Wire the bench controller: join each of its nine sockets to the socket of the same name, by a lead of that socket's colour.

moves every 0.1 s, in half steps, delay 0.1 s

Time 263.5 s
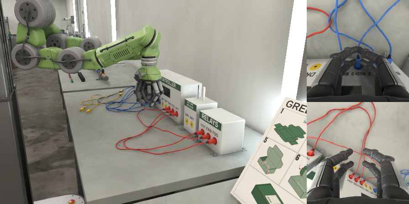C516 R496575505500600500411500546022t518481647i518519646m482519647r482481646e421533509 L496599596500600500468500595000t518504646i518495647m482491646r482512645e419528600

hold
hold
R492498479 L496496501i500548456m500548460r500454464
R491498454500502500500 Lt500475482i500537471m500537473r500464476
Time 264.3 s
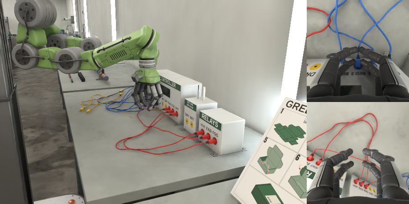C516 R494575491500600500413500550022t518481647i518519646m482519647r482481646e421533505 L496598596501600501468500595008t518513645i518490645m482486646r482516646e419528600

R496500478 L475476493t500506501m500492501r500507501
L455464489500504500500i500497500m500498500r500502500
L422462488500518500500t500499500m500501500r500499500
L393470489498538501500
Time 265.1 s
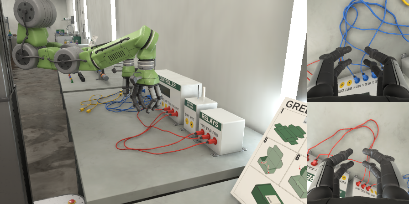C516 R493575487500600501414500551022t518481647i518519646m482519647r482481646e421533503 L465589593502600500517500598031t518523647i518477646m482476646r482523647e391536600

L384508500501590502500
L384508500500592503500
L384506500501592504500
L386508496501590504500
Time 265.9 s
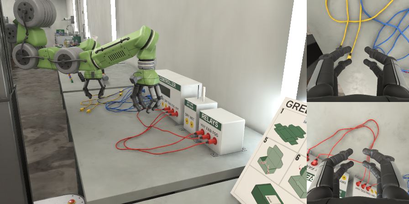C516 R493575487500600501414500551022t518481647i518519646m482519647r482481646e421533503 L419592592501600500600499509031t518523647i518477646m482476646r482523647e346545604

L430528492500554503500
L449522495500532503500
L470514497501514502500
L489506498
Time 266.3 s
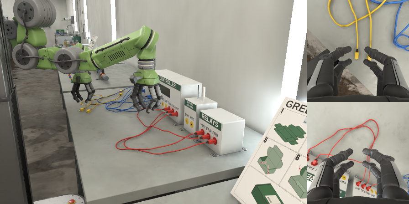C516 R493575487500600500414500551022t518481647i518519646m482519647r482481646e421533503 L406598590500600500597500475031t518523647i518477646m482476646r482523647e333548608

hold
hold
hold
hold
hold
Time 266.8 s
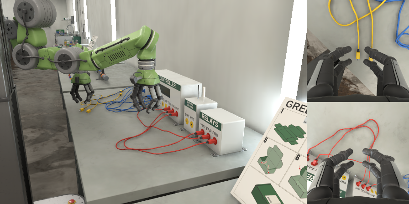C516 R494575487500600500414500551022t518481647i518519646m482519647r482481646e421533503 L406598590500600500597500475031t518523647i518477646m482476646r482523647e332548609

L497502500
hold
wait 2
L500522503500502500500t500495500i500504500m500505500r500495500
L502546503500504500500
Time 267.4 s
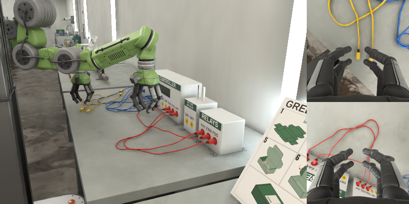C516 R494575487500600500414500551022t518481647i518519646m482519647r482481646e421533503 L406598590500600500597500475031t518523647i518477646m482476646r482523647e332548609

L501546502500504500500t500495500i500504500m500505500r500495500
L501532502t500495500i500504500m500505500r500495500
L498518501t500495500i500504500m500505500r500495500
L497506500499500498500t500495500i500504500m500505500r500495500
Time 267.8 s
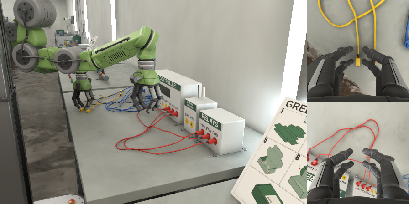C516 R494575487500600500414500551022t518481647i518519646m482519647r482481646e421533503 L406607591500600501596501472020t518517647i518481646m482482646r482518647e332551609

L497500500t500495500i500504500m500505500r500495500
Lt500495500i500504500m500505500r500495500
Lt500495500i500505500m500501500r500499500
Lt500495500i500505500m500500499
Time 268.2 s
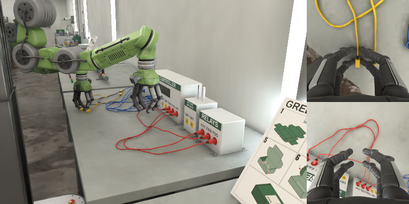C516 R493575487500600500414500551022t518481647i518519646m482519647r482481646e421533503 L406608591500600500596500472008t518510647i518486646m482487647r482513647e332552609

Lt500495500i500505500m500500499r500500499
Lt500495500i500505500
Lt500494500i500505500
L497498500i500506499
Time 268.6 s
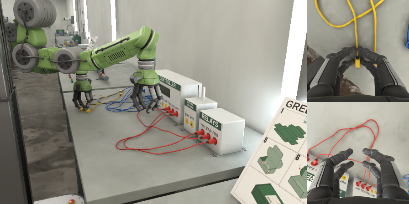C516 R494575487500600500414500551022t518481647i518519646m482519647r482481646e421533503 L406608591500600500596500472000t518506647i518490647m482486647r482514647e332552609

L497498500t500497499i500505499
L498492501t500489495i500515494m500512496r500488496
L505468496t500482490i500525487m500522490r500478490
L515444489500492500500t500476485i500533480m500529484r500471484
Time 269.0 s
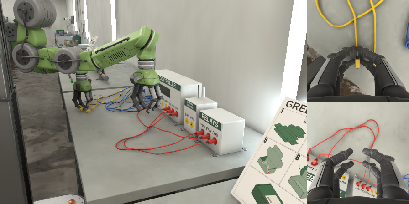C516 R494575487500600500414500551022t518481647i518519646m482519647r482481646e421533503 L406607591500600500596500472000t518505648i518490648m482487646r482513646e332551609

L531434478500462500500e549498492
L546438464500430500500t500477486m500528485e566494489
L560458454500414500500
L567478446498408501500
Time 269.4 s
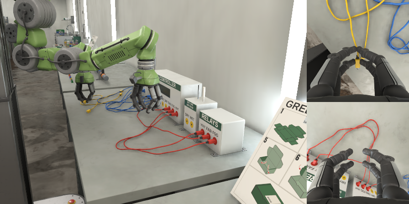C516 R493575487500600500414500551022t518481647i518519646m482519647r482481646e421533503 L412595586500600500600500498000t518503647i518490648m482488646r482511646e340550607

L569494442498404501500
L571496441500404500500e580490471
L574498439500406497500i500529482e581496466
L575498436500406497500
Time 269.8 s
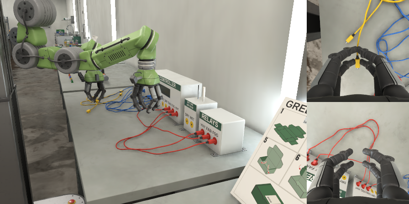C516 R494575487500600500414500551022t518481647i518519646m482519647r482481646e421533503 L428592574499600500579501562000t518502647i518493647m482488646r482511646e358545602

L576498435499404498500
L579498435499406498500
L580500437498408497500
L577500439498414497500
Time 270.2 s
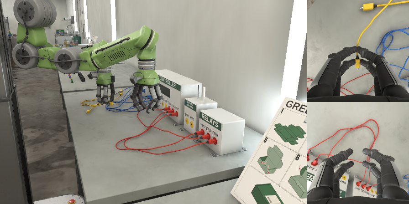C516 R494575487500600500414500551022t518481647i518519646m482519647r482481646e421533503 L444592560499600501521499598000t518502647i518492647m482488646r482511646e376540593

L565498450499428498500
L552498462499446498500
L529498479499470496500
hold
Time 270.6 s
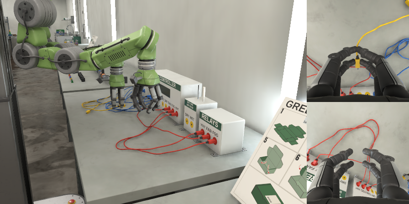C516 R494576487500600500414500551022t518481647i518519646m482519647r482481646e421533503 L459592549498600500469499595000t518502647i518492647m482488646r482511646e391534584

L498500501499498498500
L497500502499500498500
hold
hold
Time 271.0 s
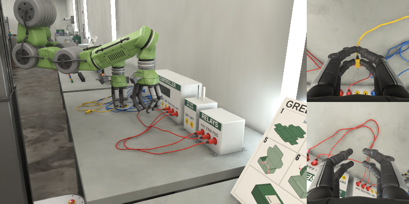C516 R493575487500600500414500551022t518481647i518519646m482519647r482481646e421533503 L460592548500600500465500593000t518502647i518492647m482488646r482511646e392534584

hold
hold
hold
hold
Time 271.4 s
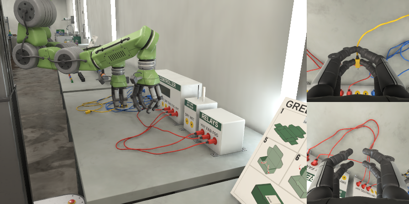C516 R494575487500600501414500551022t518481647i518519646m482519647r482481646e421533503 L460592548500600500465500594000t518502647i518492647m482488646r482511646e391534584

hold
hold
B501498500
B502491500
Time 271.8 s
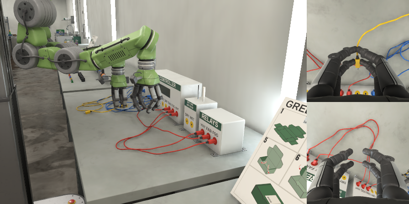C516 R494575487500600500414500551022t518481647i518519646m482519647r482481646e421533503 L460592548500600500465500594000t518502647i518492647m482488646r482511646e391534584

B504480500
B506470500
B507461500
B509454500
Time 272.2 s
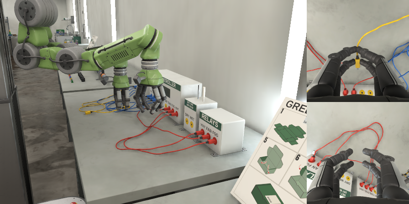C516 R498575480500600500414500551022t518481647i518519646m482519647r482481646e425533497 L465592541500600499465501594000t518502647i518492647m482488646r482511646e395534578

B510448500
B511445500
B511444501
B511444501
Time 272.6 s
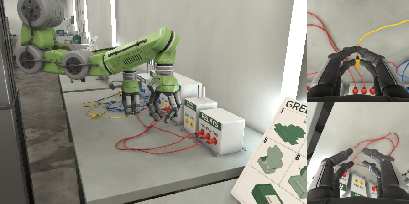C516 R511576459500600501414500551022t518481647i518519646m482519647r482481646e436533479 L477592520500600500465500594000t518502647i518492647m482488646r482511646e407534559

B510446500
B510449500
B509455500
B508461500
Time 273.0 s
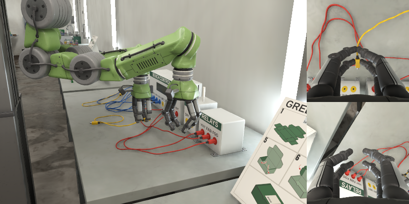C516 R523576440500600501414500551022t518481647i518519646m482519647r482481646e449533459 L489592501500600500465500594000t518502647i518492647m482488646r482511646e419534539

B506470500
B504479500
B502490500
hold
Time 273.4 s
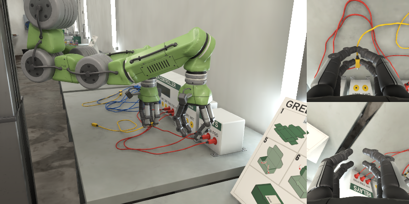C516 R530576430500600501414499551022t518481647i518519646m482519647r482481646e456533447 L496592491500600500465500594000t518502647i518492647m482488646r482511646e426534528

hold
hold
hold
hold
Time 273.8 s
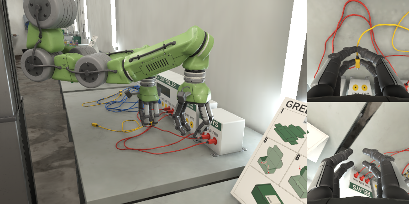C516 R529575431500600500414500551022t518481647i518519646m482519647r482481646e456533447 L495592492500600500465500594000t518502647i518492647m482488646r482511646e427534527

hold
hold
hold
hold
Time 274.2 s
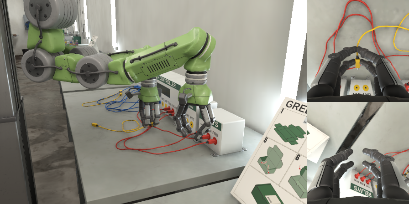C516 R529576430500600501414499551022t518481647i518519646m482519647r482481646e457533447 L496592491500600500465500594000t518502647i518492647m482488646r482511646e427534527

hold
hold
hold
hold
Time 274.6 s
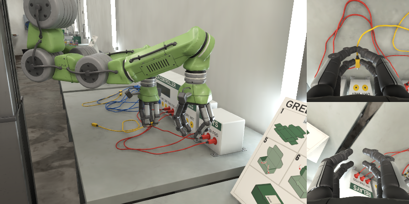C516 R529575430500600500414500551022t518481647i518519646m482519647r482481646e457533447 L496592491500600500465500594000t518502647i518492647m482488646r482511646e427534527

hold
hold
L523500511
L551502520
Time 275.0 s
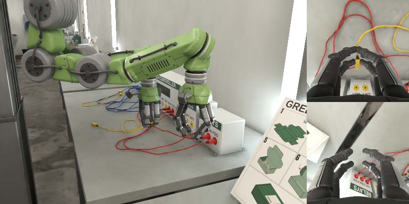C516 R529575430500600500414500551022t518481647i518519646m482519647r482481646e456533447 L496592491500600500465500594000t518502647i518492647m482488646r482511646e427534527

L580504528
L594508533
L592514534
L580518531
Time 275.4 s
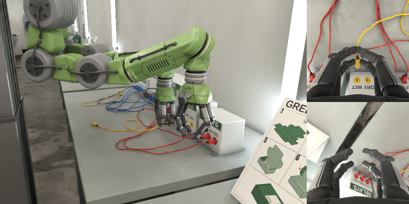C516 R529575430500600500414500551022t518481647i518519646m482519647r482481646e457533447 L513594497499600500465500594000t518502647i518492647m482488646r482511646e440531526

L558518525
L535514517
L516508508
L505502504
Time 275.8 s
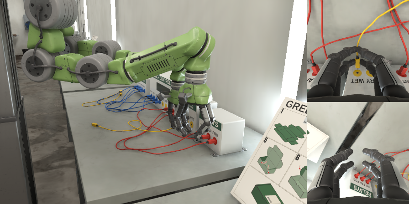C516 R529575430500600500414500551022t518481647i518519646m482519647r482481646e456533447 L525598502499600500465500594000t518502647i518492647m482488646r482511646e451527526

hold
hold
hold
L506502505500504500500
L517504510500506500500
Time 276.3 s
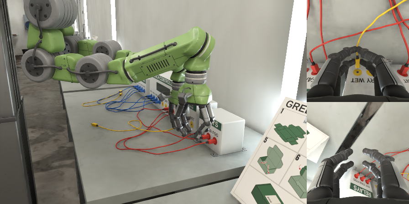C516 R529575430500600500414500551022t518481647i518519646m482519647r482481646e456533447 L526598502500600500465500594000t518502647i518492647m482488646r482511646e452527526

L517502510
L510498507
L506498505
L504496505
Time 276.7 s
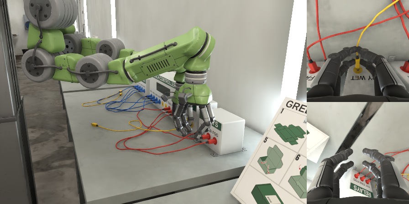C516 R529576430500600500414500551022t518481647i518519646m482519647r482481646e456533447 L529599503500600500467500594000t518502647i518492647m482488646r482511646e456526526

L504494505
L506492505
hold
hold
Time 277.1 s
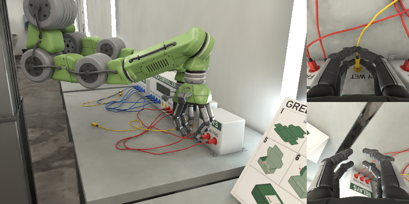C516 R529575430500600501414500551022t518481647i518519646m482519647r482481646e456533447 L530599503500600500467500594000t518502647i518492647m482488646r482511646e457525526

hold
hold
L502496503500500500500t500470479i500541469m500539473r500461473
L505496504498500501500t500464472i500548458m500547463r500453463
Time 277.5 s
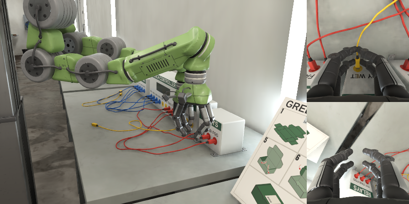C516 R529575430500600500414500551022t518481647i518519646m482519647r482481646e456533447 L530599503499600500467500595000t518502647i518492647m482488646r482511646e457524526

L509496506498500501500t500464471i500549457m500547462r500453462
L516494508
Re502498499 L520494510r500453462e520492500
L520494510i500549456r500453461
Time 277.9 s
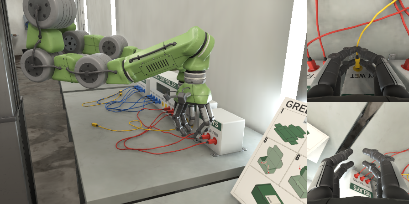C516 R529575430500600501414500551022t518481647i518519646m482519647r482481646e456533447 L531599504497600499468500595000t518501646i518493647m482489645r482510645e459523526

hold
Re502498499 L505496504e498510501
L498496501e488516501
L498496501e491508501
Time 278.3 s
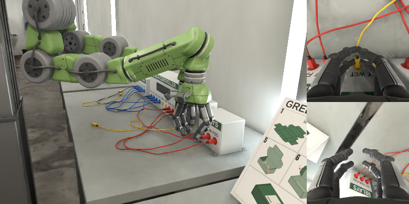C516 R529575430500600501414500551022t518481647i518519646m482519647r482481646e457532447 L531599504498600499468500595000t518501646i518493647m482489645r482510645e460523526

L498496501m500547462e497500500
Le500500500
hold
hold
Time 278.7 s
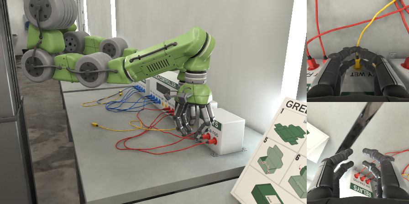C516 R529575430500600500414500551022t518481647i518519646m482519647r482481646e456532447 L531599504498600499467500595000t518501646i518493647m482489645r482510645e459525526

L500496503
L501498504
L506498505500498497500
L513496508500496497500
L514496509500500497500
L515496511500506497500
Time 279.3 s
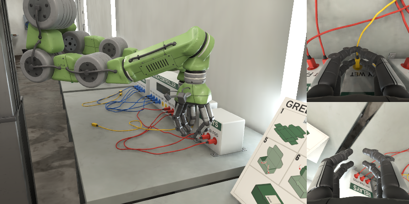C516 R529575430500600501414500551022t518481647i518519646m482519647r482481646e456532447 L531599504498600499467500594000t518501646i518493647m482489645r482510645e460524526

L517496510
L516496508500498497500
L506496505
L500496503
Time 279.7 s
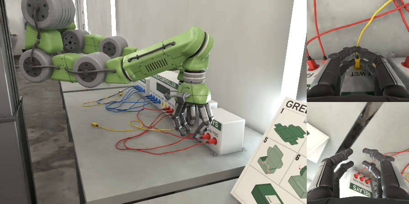C516 R528575430500600501414500551022t518481647i518519646m482519647r482481646e456532447 L531599504498600500469500595000t519501646i518493647m482489645r482510645e460524526

L498498501
hold
L500496503
hold
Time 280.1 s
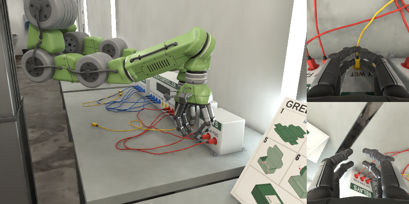C516 R530575430500600500414500551022t518481647i518519646m482519647r482481646e457532447 L531599504499600499468500595000t518501646i518493647m482488645r482510645e458525526

hold
hold
hold
L506498505500496497500
L513496508500494497500
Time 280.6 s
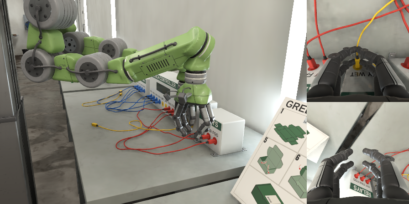C516 R529575430500600500414500551022t518481647i518519646m482519647r482481646e456532447 L531599504499600500468500595000t518501646i518493647m482489645r482510645e458525526

L514496509502500499500
L517496510500506500500
L517496510499504498500
L514496509499498496500
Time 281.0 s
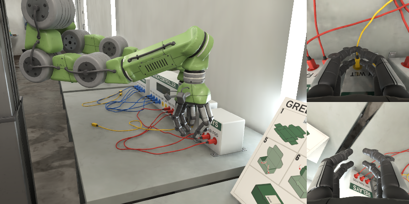C516 R528575430500600501414500551022t518481647i518519646m482519647r482481646e456532447 L531599504498600500470500595000t519501646i518493647m482489645r482510645e460524526

L506496505500496497500
L500496503
L500498503
hold
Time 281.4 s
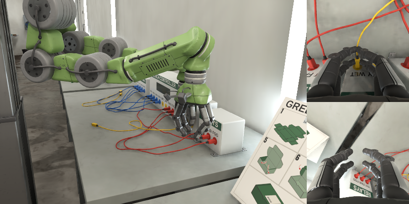C516 R529575430500600501414500551022t518481647i518519646m482519647r482481646e456532447 L531599504499600500468500595000t518501646i518493647m482488645r482510645e459525526

L500496503500498497500
hold
hold
R497500510t500497500i500503500m500503500r500497500 Li500548457r500454462
